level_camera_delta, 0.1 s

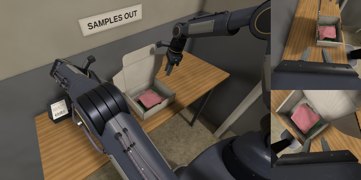R 157 472 582, -19 98 -5, 1 6 100, 34. L -167 456 471, 54 75 37, 57 0 -82, 41. Base. Camera 650, -4 73 69, 100 5 0

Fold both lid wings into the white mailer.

R534487525501471506504 L500500500500500500500 B500500500
